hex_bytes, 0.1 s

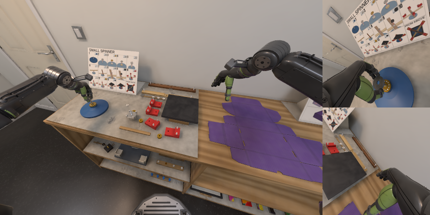R 287 304 434, 0 100 0, -16 0 99, 96, tips 15 -12 123, 21 106 124, 4 106 125, -13 107 122, -28 104 102. L -440 406 513, -2 100 0, 27 1 -96, 34, tips 16 -21 124, 24 -70 125, 6 -70 125, -10 -43 56, -22 -41 51. Base. Head 0 44. Camera 511, 0 69 72, 100 0 0

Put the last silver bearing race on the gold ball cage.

80080080080080080000080080080080080080080080080080080080080080080080480181C800800800CD3800800800800800800800800800800800800800800800800800800800800
